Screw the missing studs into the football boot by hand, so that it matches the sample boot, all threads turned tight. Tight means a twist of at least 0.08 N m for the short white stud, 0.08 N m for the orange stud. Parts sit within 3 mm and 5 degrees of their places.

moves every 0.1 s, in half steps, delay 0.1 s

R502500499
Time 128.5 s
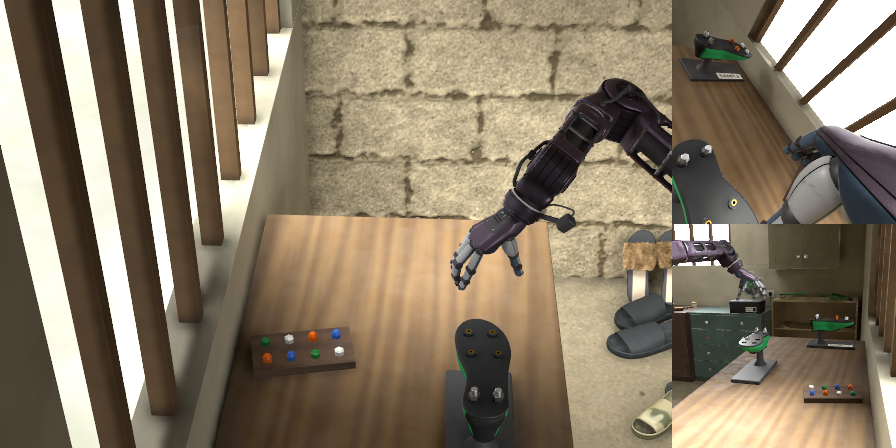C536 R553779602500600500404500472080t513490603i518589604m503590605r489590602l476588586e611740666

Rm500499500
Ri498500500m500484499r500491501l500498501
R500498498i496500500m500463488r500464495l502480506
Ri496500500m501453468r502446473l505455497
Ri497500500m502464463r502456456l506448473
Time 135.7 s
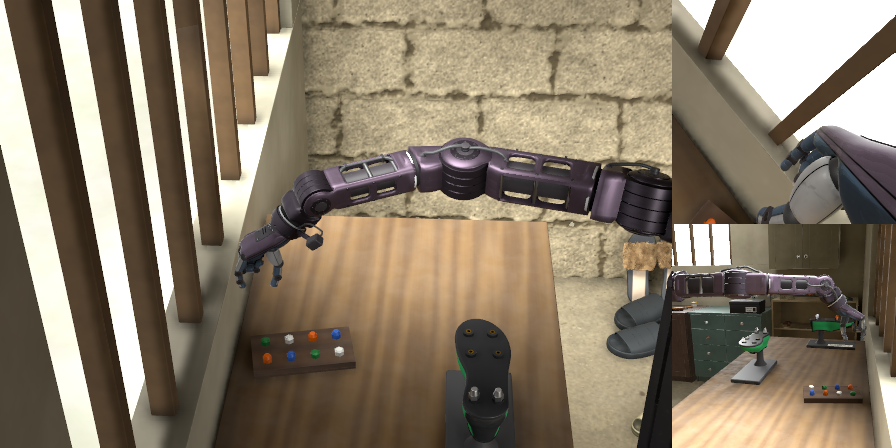C536 R456807637493600499401493487027t513512605i513567605m505536562r492534556l482532550e547763657

hold
hold
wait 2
R504496499e500502498
Re500508498
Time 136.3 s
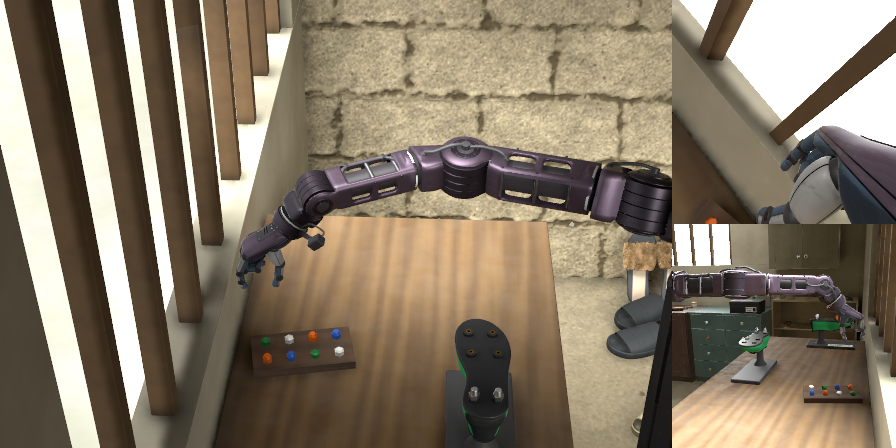C536 R456807636493600499401493487027t513512605i513567605m505536562r492534556l482532550e547763658

Re500514498
Re499518496
Re499522496
Re499526496
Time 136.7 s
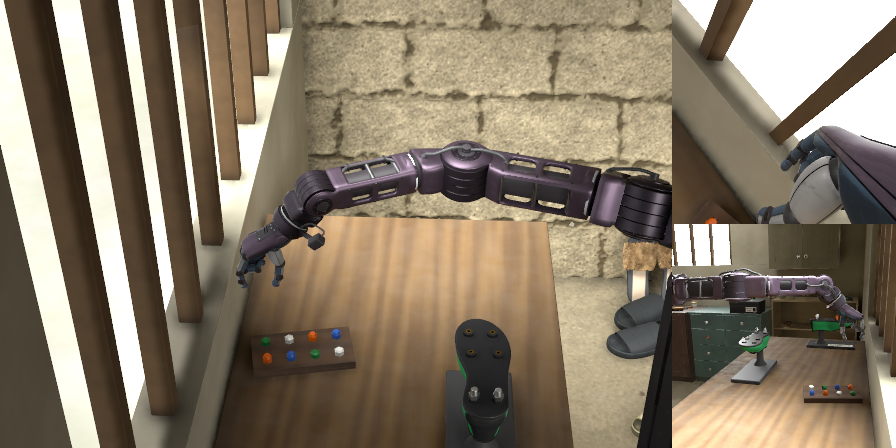C536 R456807636493600499401493487027t513512605i513567605m505536562r492534556l482532550e547766657

Re499522494
Re498522491
R504496499e498524491
Re498524489
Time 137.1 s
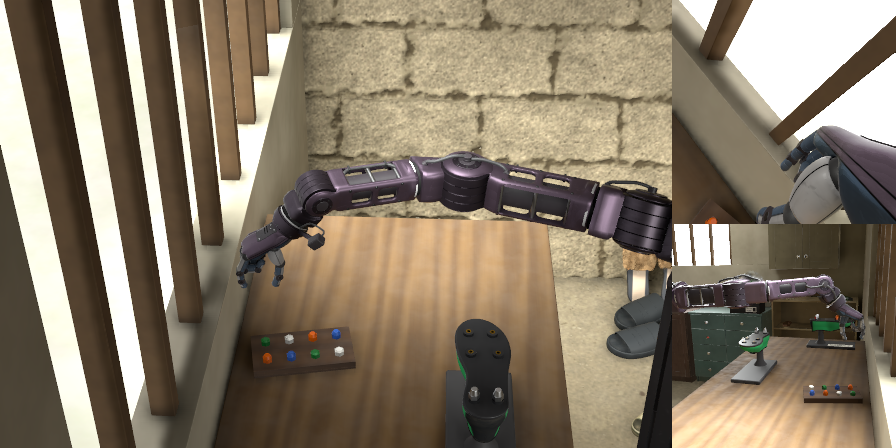C536 R456807636493600499401493487027t513512605i513567605m505536562r492534556l482532550e547770657

Re499524487
Re497524485
Re498522483
R504500499e498522481
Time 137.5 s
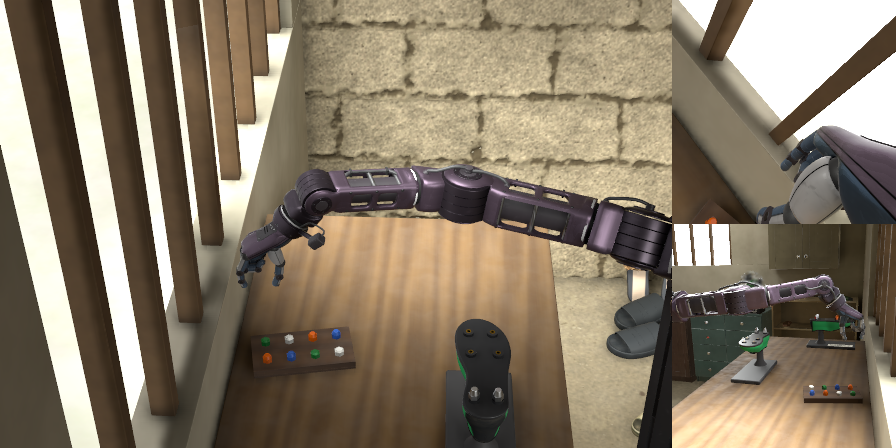C536 R456807637493600499401493486027t513512605i513567605m505536562r492534556l482532550e547776654

Re497522477
Re498518475
Re499514479
Re498508483
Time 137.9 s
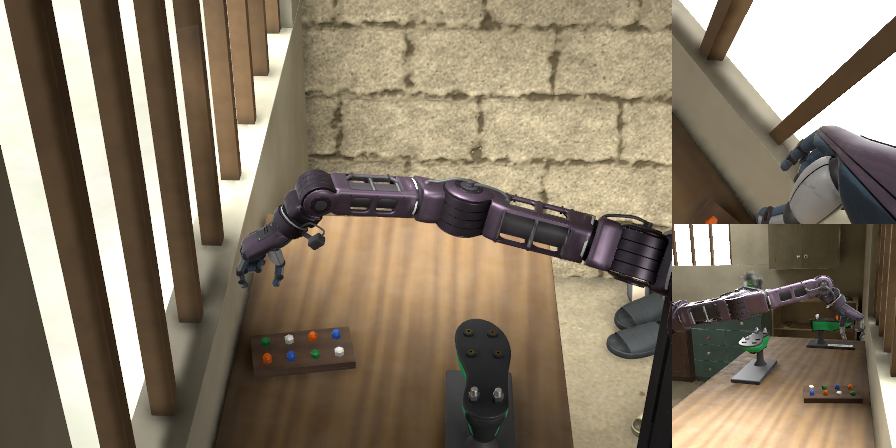C536 R456807637493600499401493487027t513512605i513567605m505536562r492534556l482532550e547780650

R504502501
hold
hold
R504500499
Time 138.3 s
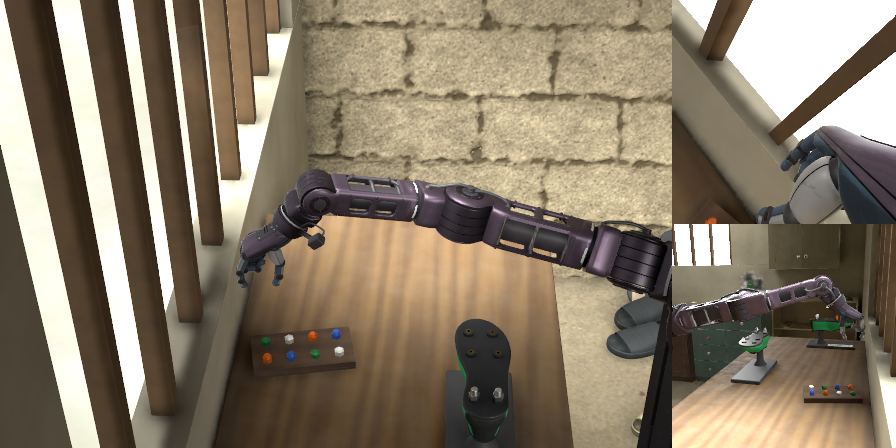C536 R456807637493600499401493486027t513512605i513567605m505536562r492534556l482532550e547781649

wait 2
R505538497500502498500t500506500i500495500
R505576495
R503602497499502496500t500506500i500495500
R503608497499502496500t500505500i500495500
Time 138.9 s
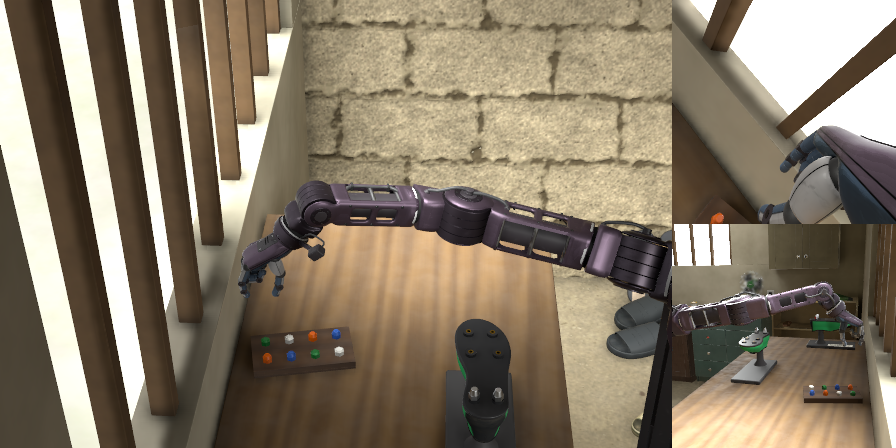C536 R456817636495600499401495487020t513516605i513563605m505536562r492534556l482532550e547787653

R505610495501500496500t500505500i500495500
R505602497501500496500t500505500i500495500
R504590499499500496500t500505500i500495500
R502572499499500496500t500505500i500495500
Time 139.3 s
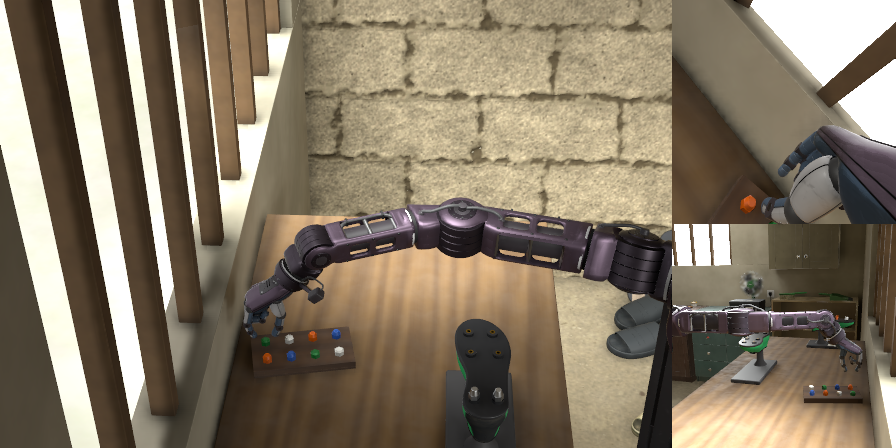C536 R457841635498600500401498488012t513522605i513557605m505536562r492534556l482532550e546795653

R504552499t500505500i500495500
R504532499t500505500i501495500
R504514501t500505500i501495500
Rt500502499i500499499
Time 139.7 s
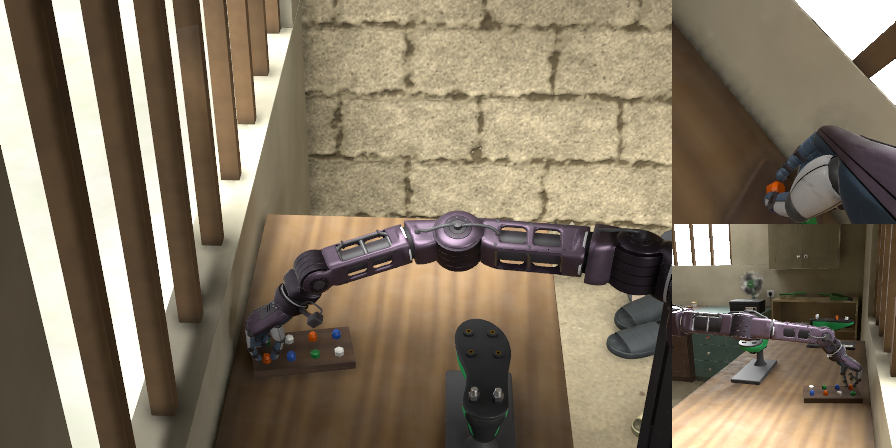C536 R457851635500600500401500488005t513526605i513552606m505536562r492534556l482532550e545798650

R504500499t500510497i501491497m500500499r500500499l500501499
Rt501518493i502483493m500500497r500500497l501500498
Rt503523491i504478491
Rm500500497l501501498
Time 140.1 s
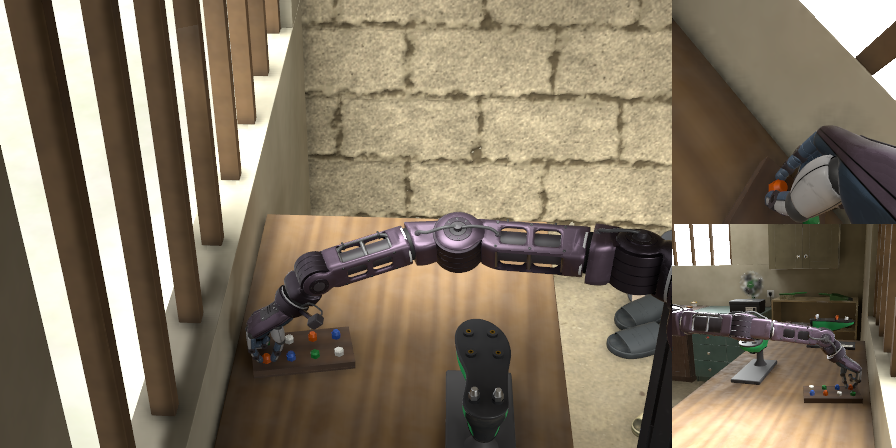C536 R457851635500600500401500488003t512528604i513551605m505536561r492534554l482533549e545798651

Rt503522491m500500497r500500498l501500498
Rr500500498
Rm500500497r500500498l500500498
R504498499
R504490499m500500497r500500498l500500498
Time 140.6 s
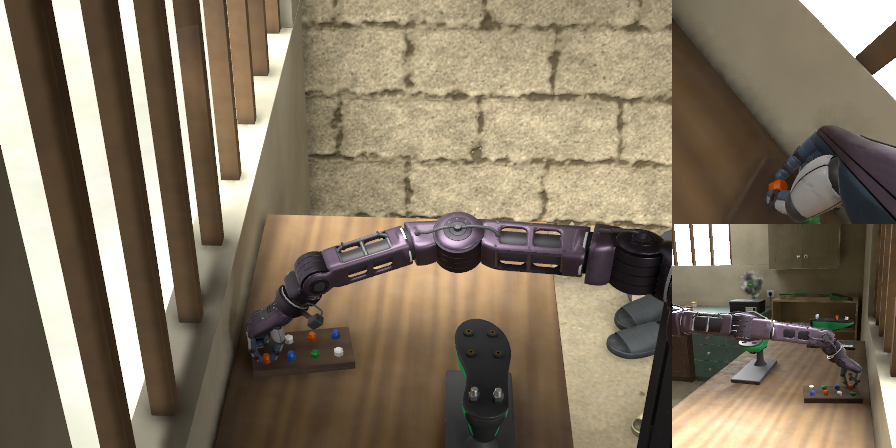C536 R457851635500600500401500488003t513528604i513551605m506537556r492534551l482533546e545798651

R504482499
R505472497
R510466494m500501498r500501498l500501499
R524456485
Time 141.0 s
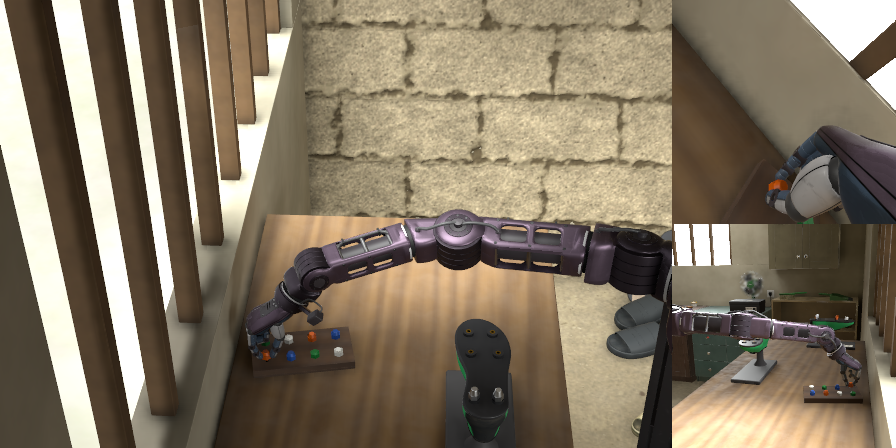C536 R457847635500600500401500488003t513528604i513551605m506537554r492533549l482533545e546796653

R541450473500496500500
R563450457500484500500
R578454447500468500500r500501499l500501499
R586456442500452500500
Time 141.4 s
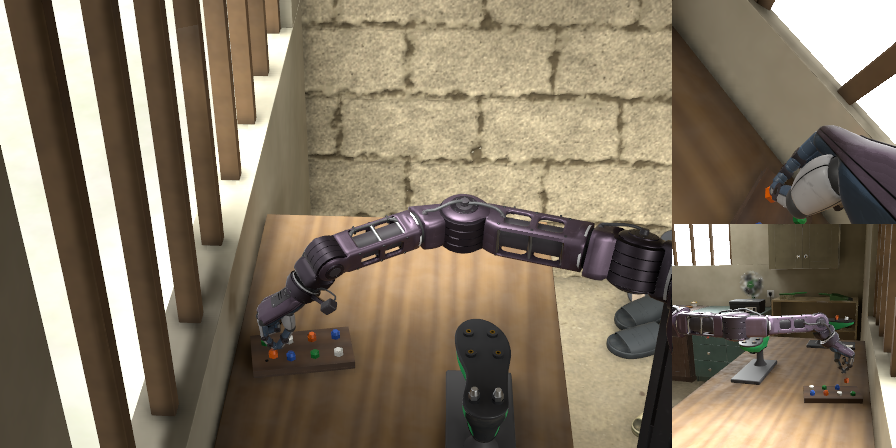C536 R467837628499600500402499480000t513536602i514543603m506538553r492534548l482534544e551796666

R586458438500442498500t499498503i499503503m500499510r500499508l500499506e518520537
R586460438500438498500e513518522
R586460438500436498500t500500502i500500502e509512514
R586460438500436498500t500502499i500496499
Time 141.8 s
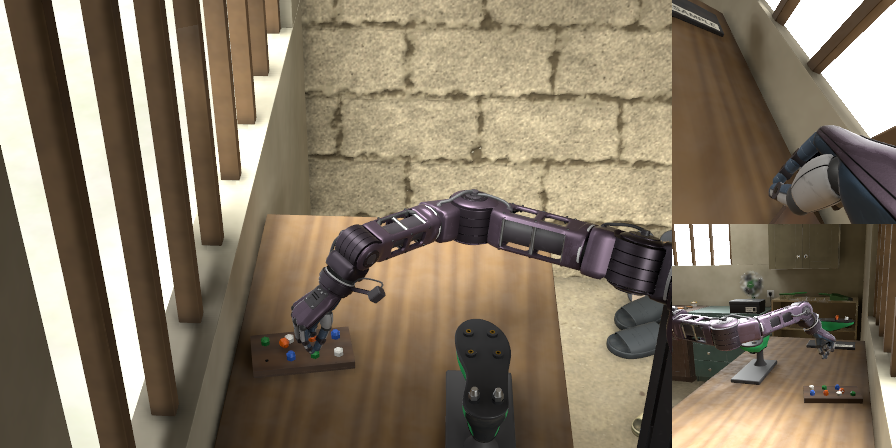C536 R482829617499600500415499447000t513534604i514546605m506536560r492533553l482533548e553799671

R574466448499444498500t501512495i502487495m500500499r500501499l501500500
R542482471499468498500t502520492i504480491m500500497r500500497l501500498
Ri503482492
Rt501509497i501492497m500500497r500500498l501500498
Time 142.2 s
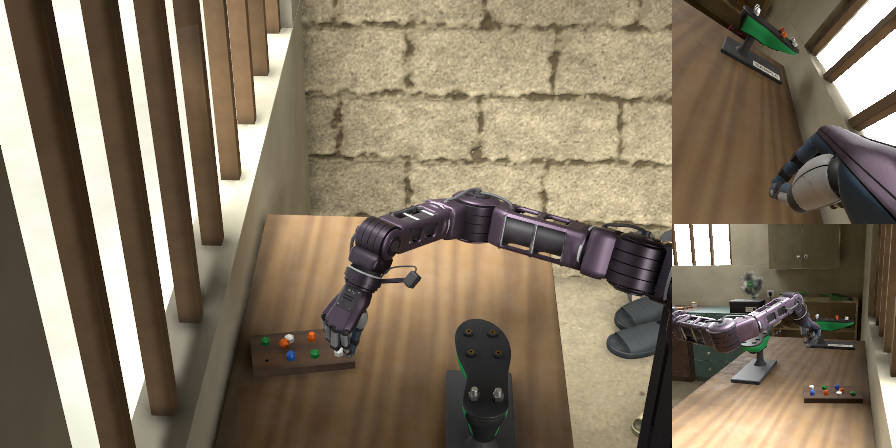C536 R496823608499600500439499420000t512536604i514543605m506537560r492534554l483533548e554799672

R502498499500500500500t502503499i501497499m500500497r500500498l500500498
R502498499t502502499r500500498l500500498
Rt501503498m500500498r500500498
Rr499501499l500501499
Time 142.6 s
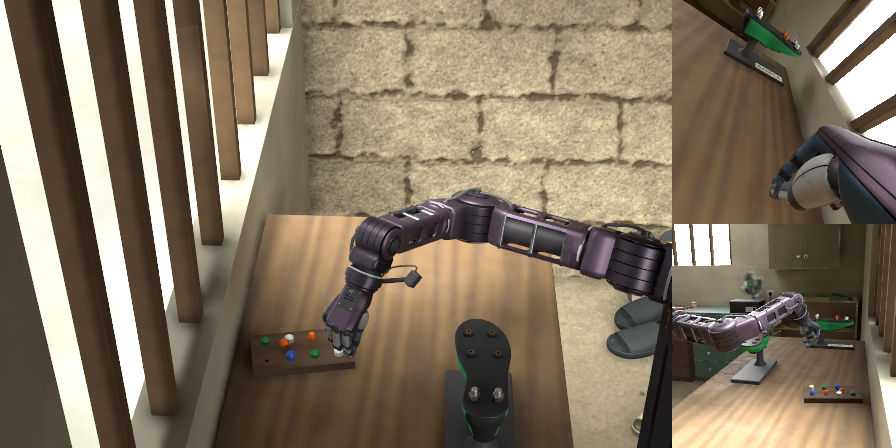C536 R496822608499600500440499420000t512535604i514544606m506537557r492534551l482533546e554799672

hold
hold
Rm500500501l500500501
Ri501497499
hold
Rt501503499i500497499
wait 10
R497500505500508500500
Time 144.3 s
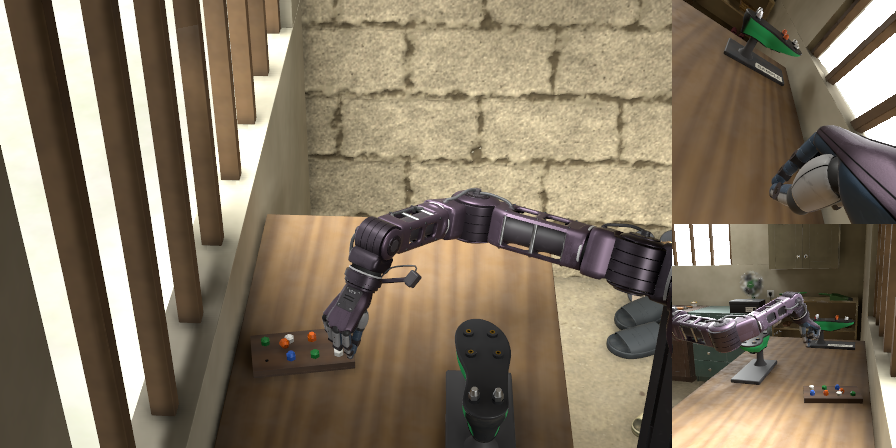C536 R496823608499600500440499420000t512535604i514544606m506537557r491534551l482534546e554799672

R493502513500518500500t500498500i500502500m500500501r500500501
R486506523500530500500t500486501i499514501m500500503r500500502l500500501
R478508532500540500500t500478500i498522500m500500505
R472510539500552500500t500480500r500500502l500500501
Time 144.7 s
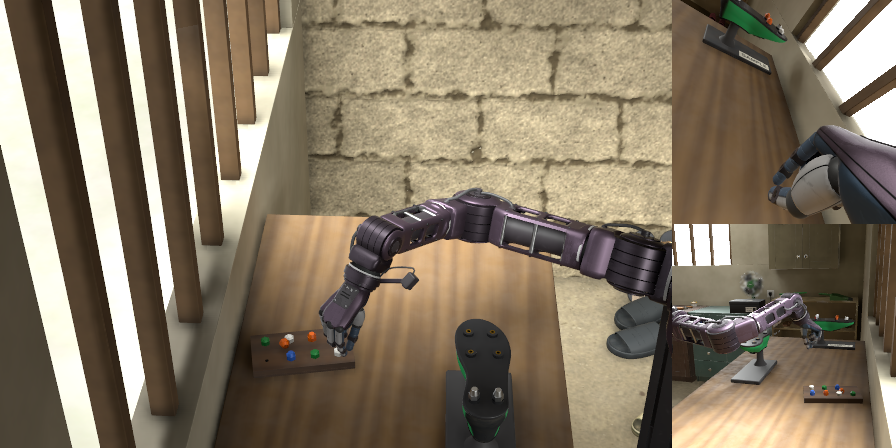C536 R493824612500600499425499434009t512524604i514555606m506537560r491534552l482534547e555800674

R469512546502560500500l500500501
R466512549502564500500r500500502l500500501
R464512549500564502500l500500501
R464514549500566502500
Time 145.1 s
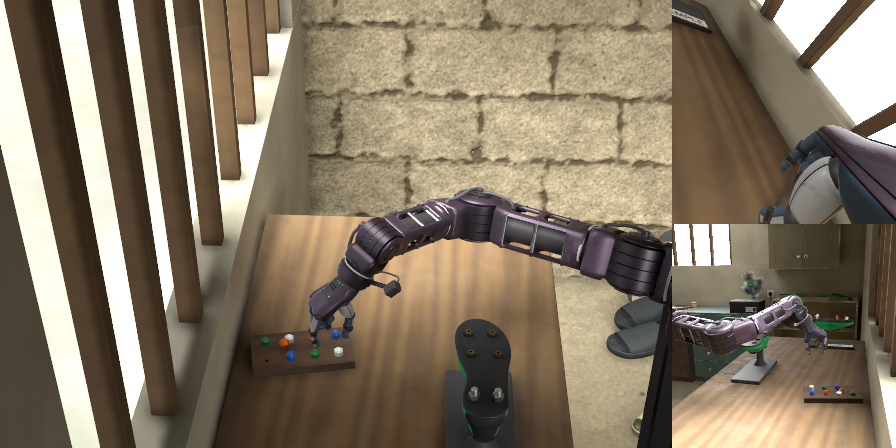C536 R485827623500600500403499475026t512512604i512566606m506537562r491534554l481534548e555800674

R466516549502566500500r500500501l501500501
R466516548502564500500t501501501i500499500
R467518546500564500500
R466522548500566500500l500499501e485488470
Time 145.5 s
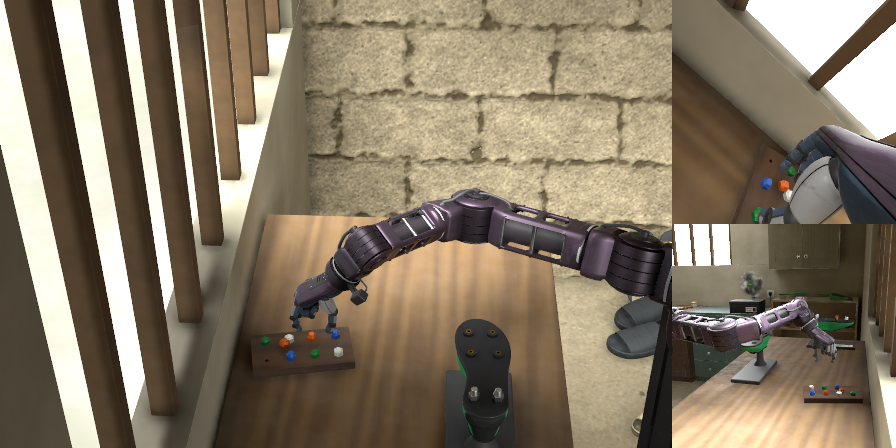C536 R478830634500600500402500522026t512512605i513566606m506537562r491534555l482534549e553799671

R467524546502566500500
R469526544502564500500e481490459
R470528542502562500500e478478444
R471518545501562502500e478480437
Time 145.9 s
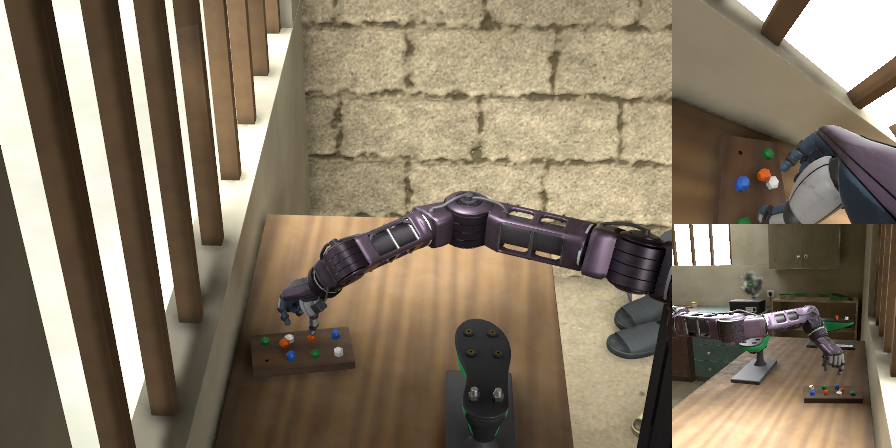C536 R470837643501600500423500563025t513513605i513566606m506537562r491534555l482533550e549795661

R478516532501548502500e479490440
R489520520500526500500e485512459
R493514513500512500500e492520480
R498506508e500416449
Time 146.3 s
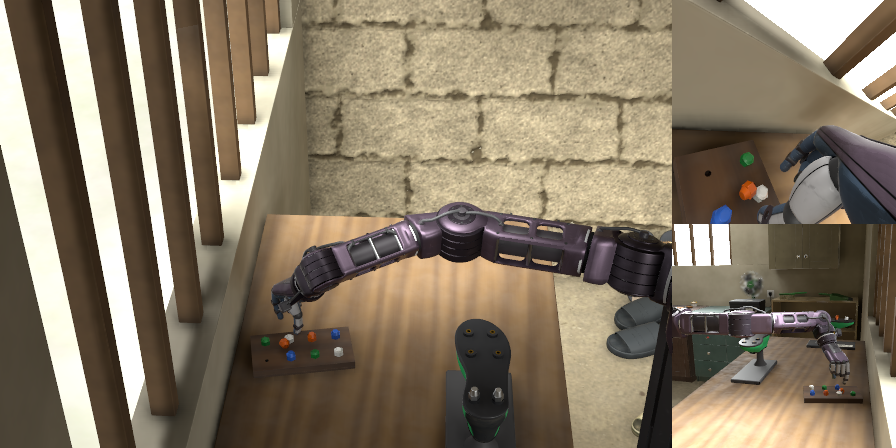C536 R467840648500600500439500580025t513513605i513566606m506537562r491534555l482533550e546794653

Re501408453
Re502404455
Re500404455
Re500404455
Re501404453
Re501404453
R502498499
hold
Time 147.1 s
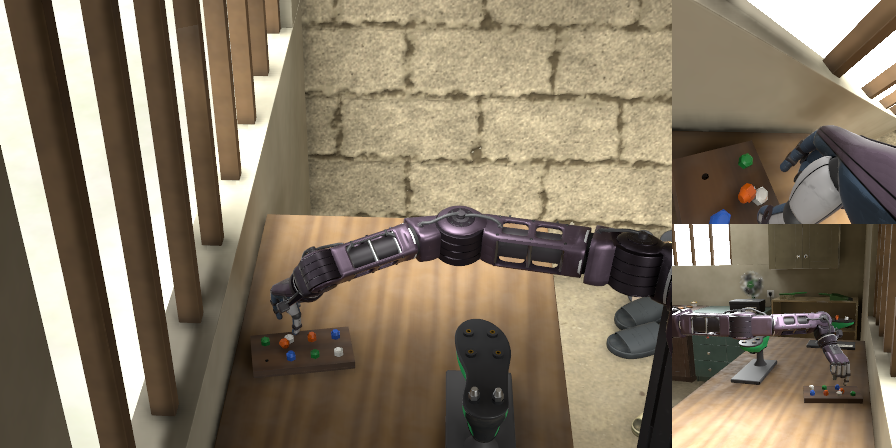C536 R466841648500600501440499580025t513513605i513566606m506537562r491534555l482533550e546796653

R504502501t500505500i500494500
R503516503
R503530507t500505500i500494500
R503536507500498500500t500505500i500493500
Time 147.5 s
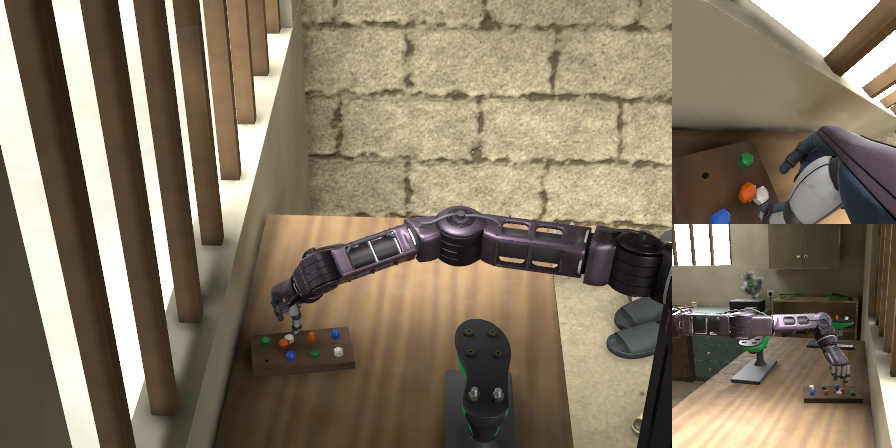C536 R466842649500600501440500580020t513516605i513561606m506537562r491534555l482533550e546796653

R503534505t500505500i500493500
R502526500t500505500i501493500
R502516499t500506500i501493500
R502508499t500505500i501493500
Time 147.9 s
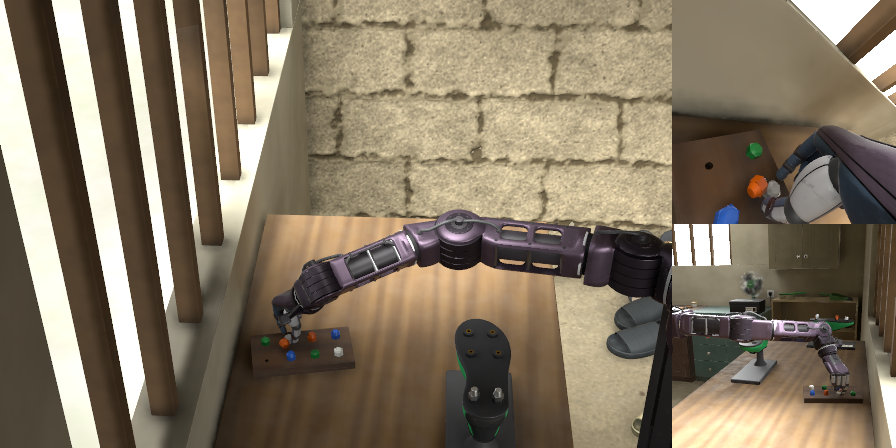C536 R466850650500600501439500579010t513522605i513553606m506537562r491534555l482533550e546798653

Rt499506500i500493500
Rt500505498i501494498
Rt501514495i502487494m500500498r500500498l501500499
Rt502521492i504480490m500500497l501500498
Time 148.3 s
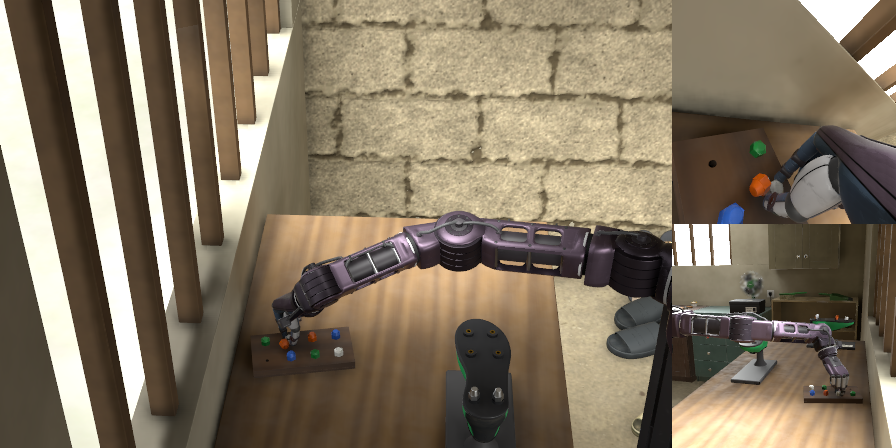C536 R466851650500600501439500579006t513525605i513549606m506537562r491534555l482533550e546799653

Rt502524491i504478489r500500497
Rm500500497l501500498
Rt503523491i504479490m500500497r500500498l501500498
Rr500500498
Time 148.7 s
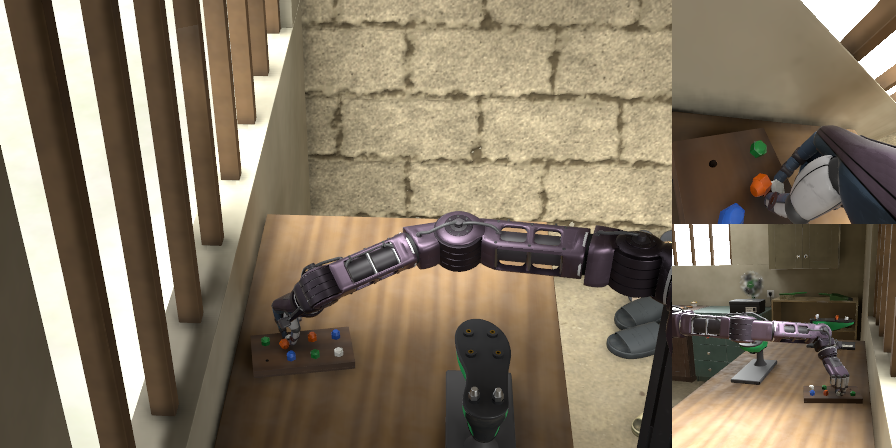C536 R466851650500600501439500579004t512526604i514548605m506537559r491534553l483533547e546799653

R502496500m500500497r500500498l500500498
hold
Rm500500497r500500498l500500498
hold
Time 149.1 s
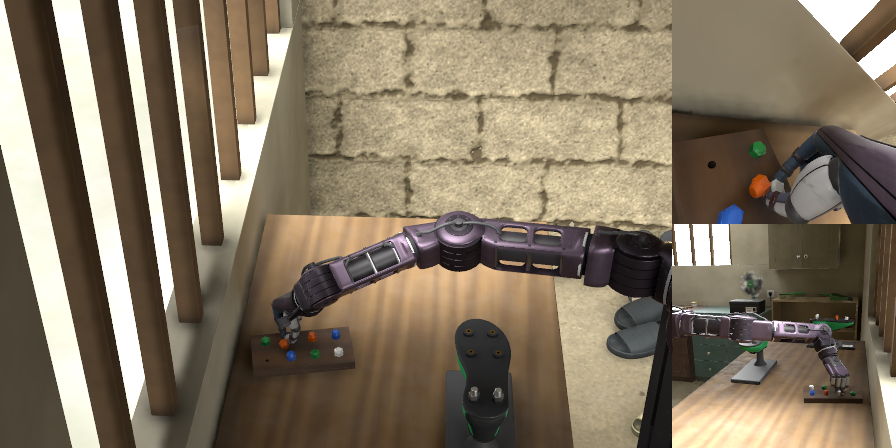C536 R466851650500600501439500579004t512526604i514549605m506537555r492534550l482533545e546799653

hold
R502494499m500501498r500501498l500501499
R502486499
R502478500
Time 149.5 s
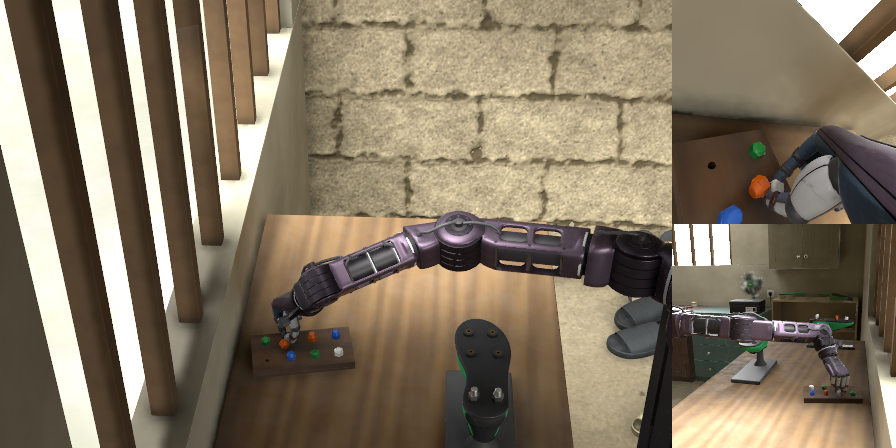C536 R466849650500600501439500579004t512526604i514549605m506538553r492534548l482534544e546798653

R504474501
R504470499
R504466493
R503456478
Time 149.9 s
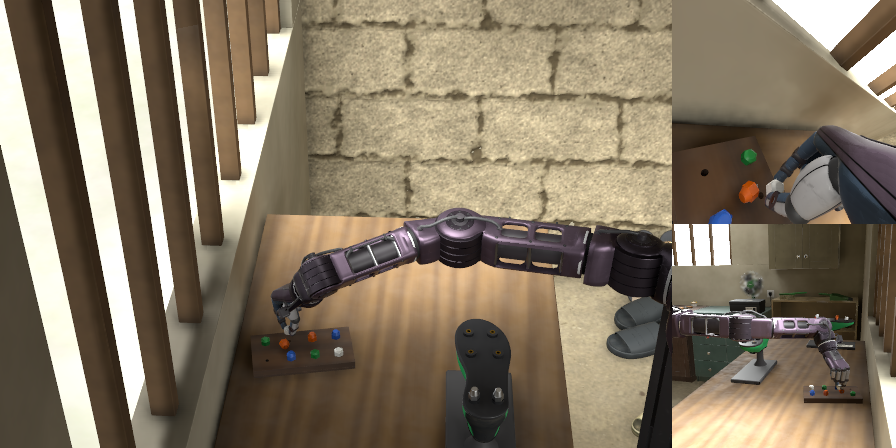C536 R466843649500600500439500579004t512526604i514549605m506538552r492535548l482534544e546797653

R506448466e496464483
R509440447500492500500t505522491r500501499l500501499e503440478
R511432427500480502500e501434478
R514432415500460500500
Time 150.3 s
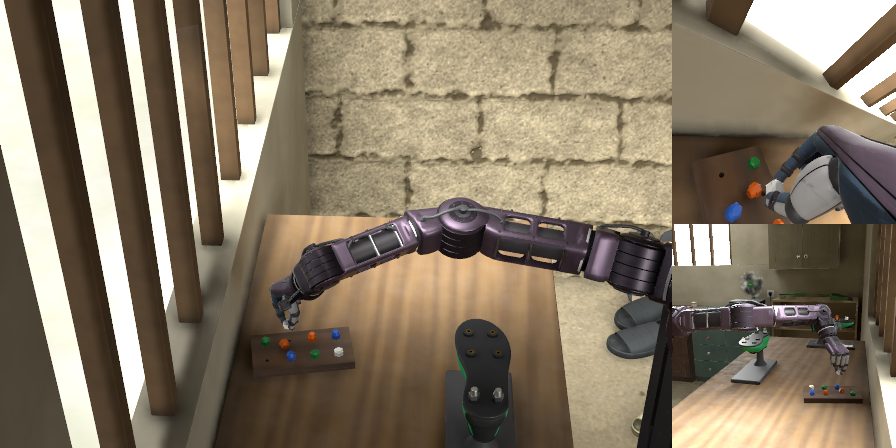C536 R467831638499600500434499575004t514526604i514549605m506538552r492535547l482535543e546786649

R514434407500440500500
R518438408500430500500
R526440407500428500500t501522492r500501500
R542444409500426500500
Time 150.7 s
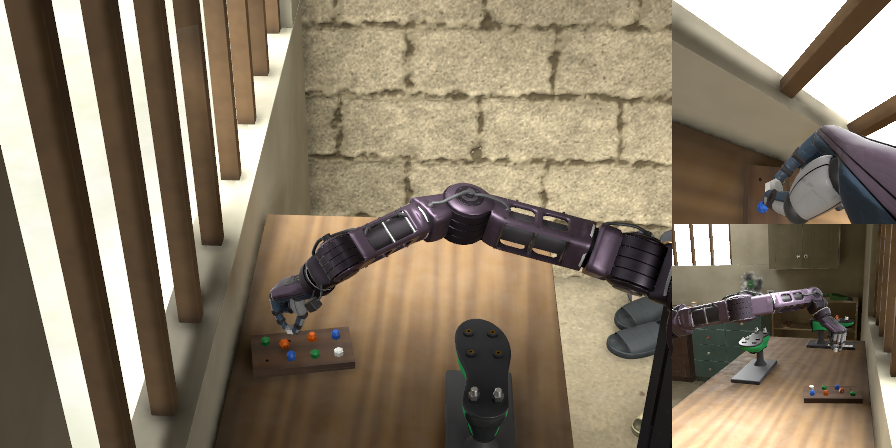C536 R471818618500600500407499536004t515526604i514549605m506538552r492536547l482535543e548781651

R556452412500426500500
R569460418498426500500
R580468424498428500500
R588476430498428500500
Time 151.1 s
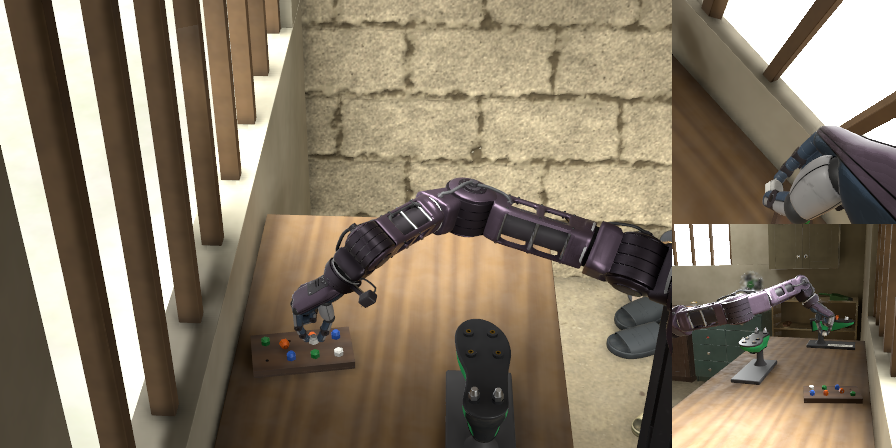C536 R484809601499600500402499482004t515526604i514548605m506538552r492536547l482535543e549783657

R595480436500426498500
R598484441500426498500
R599490445499426498500e505506515
R605494447499426498500
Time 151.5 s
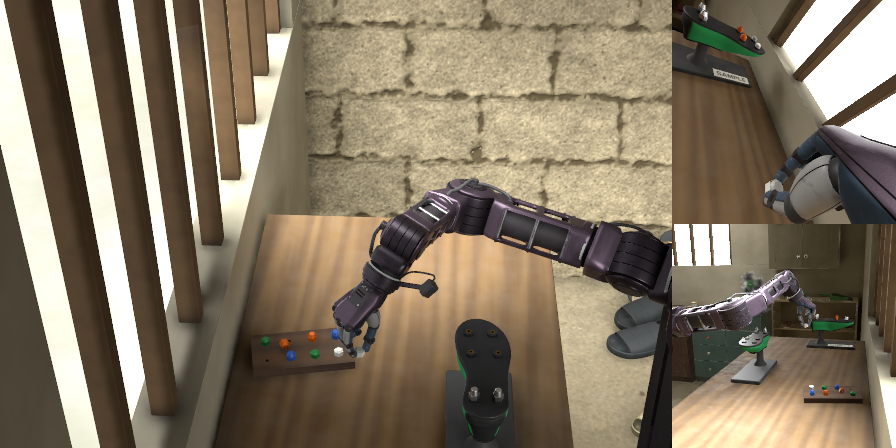C536 R505806588498600500425499434004t515526604i514548605m506538552r492536547l482535543e550785661

R606496451500428498500
R606498453501428496500
R607500455501426496500
R607500457499426498500t500522491
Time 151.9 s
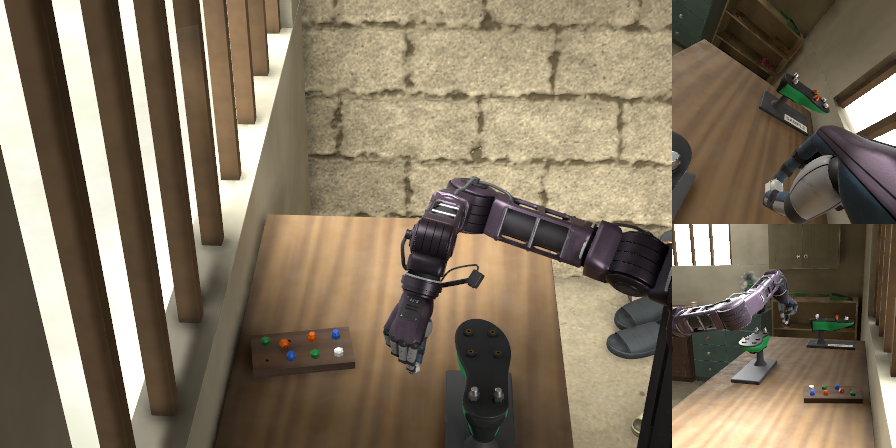C536 R524805579499600500463500407004t515526604i514548605m506538552r492536547l482535543e550785661

R609502458499426498500e498478481
R609500456501426496500e497472470
R609500456501428496500e495470460
R609502456500428498500e495470452
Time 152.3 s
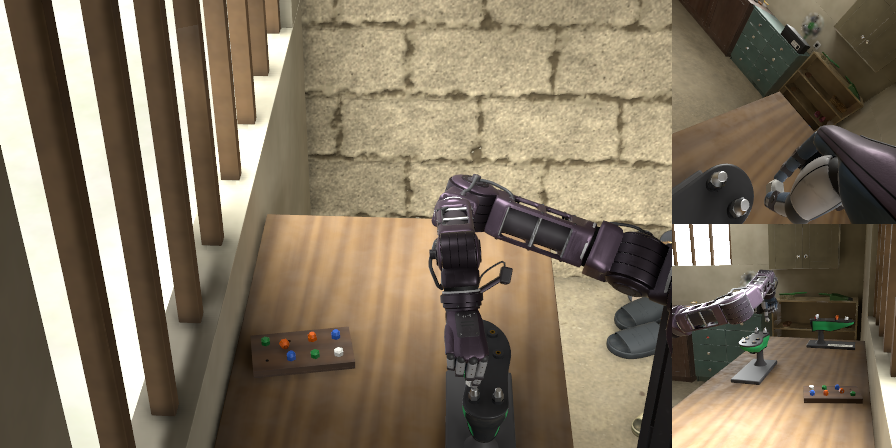C536 R547805570499600500517500401004t513526604i514549605m506538552r492536547l482535543e549781656

R609502458500426498500e495468441
R607508457501426496500e496470431
R603520456501426496500e496478419
R577552469500434498500e494500431
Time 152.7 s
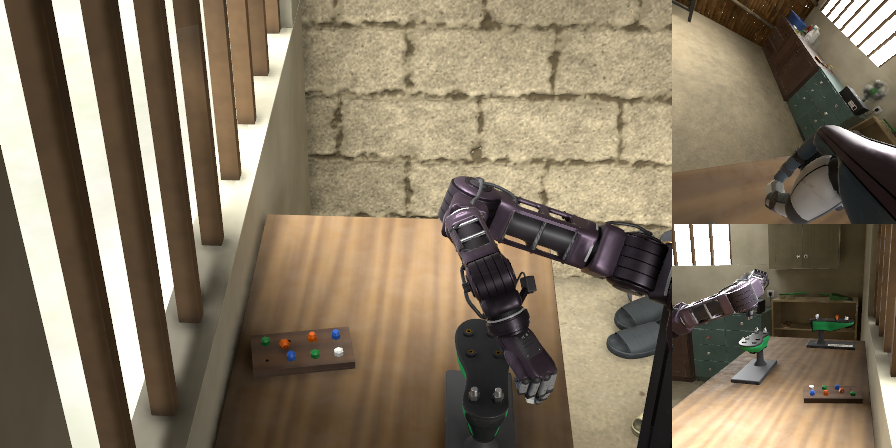C536 R572806560500600500571500429004t512526604i514549605m506538552r492536547l482535543e548772640

R543588483500444498500e490526448
R516596493500466498500e488536471
R504586499500486498500t504522492e491534488
R502562500e493526494
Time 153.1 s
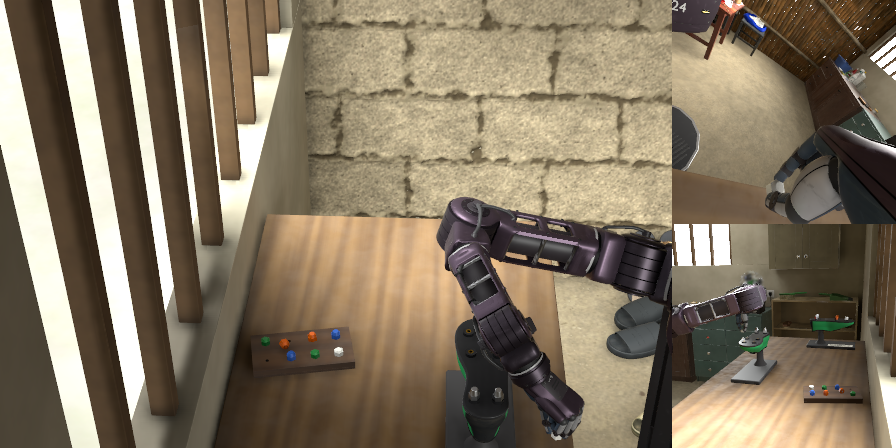C536 R577825558500600500587500451004t512526604i514549605m506538552r492536547l482535543e546778632

R502542500e496516501
R502524500
R502510500
hold
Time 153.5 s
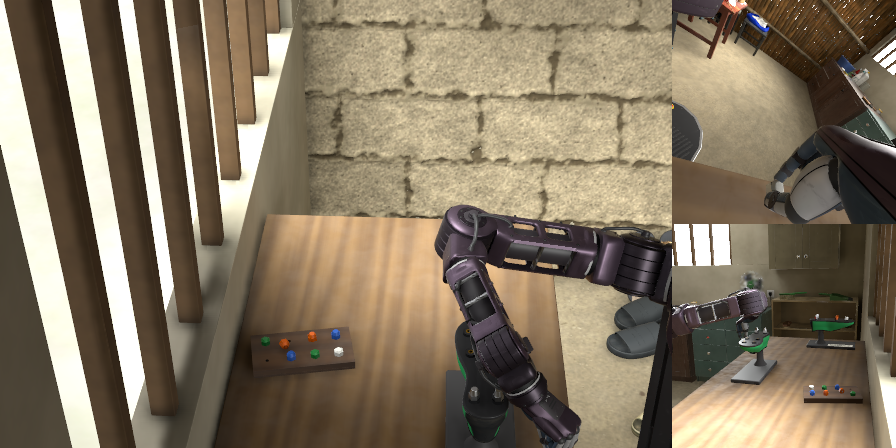C536 R577831558501600500587500451004t513526604i514548605m506538552r492536547l482535543e546780631

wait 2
R502494499
R502484499e500486502
R502470500e500470502
R504458501e500460502
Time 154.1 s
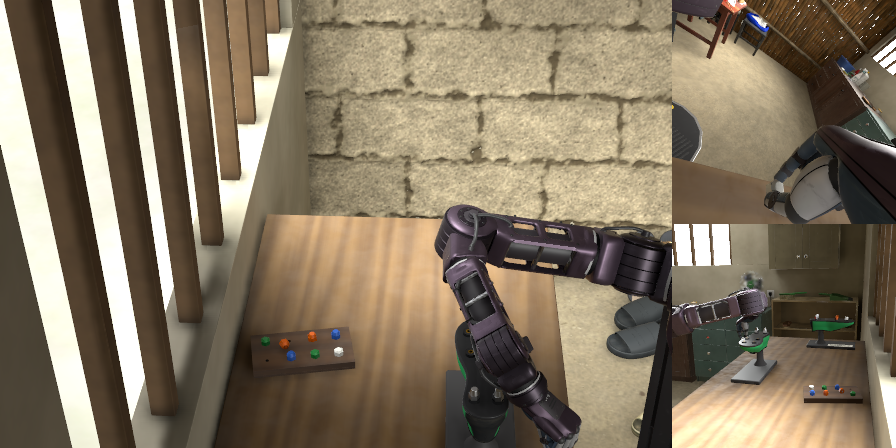C536 R577829558501600500587500451004t513526604i514548605m506538552r492536547l482535543e546777631

R504448501e499458504
R502446500e500454502
R502450500e500454502
R502454500e500454502
